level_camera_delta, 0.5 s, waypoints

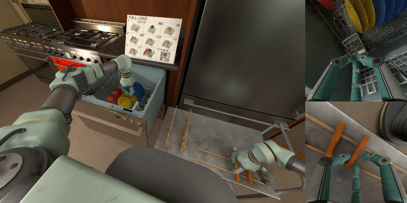R 472 722 161, 0 100 0, -94 0 33, 33, tips 0 -25 147, 21 12 146, -21 12 146. L -162 568 593, -1 100 2, 34 -2 94, 0, tips 0 9 146, 5 -4 146, -7 -4 146. Base. Head 20 48. Camera 919, 0 74 67, 100 0 0

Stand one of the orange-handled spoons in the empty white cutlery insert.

R500515500500500500487t500507500i494497500m506496500 L493571496504525495500t500489495i489510492m511507493 B500500500
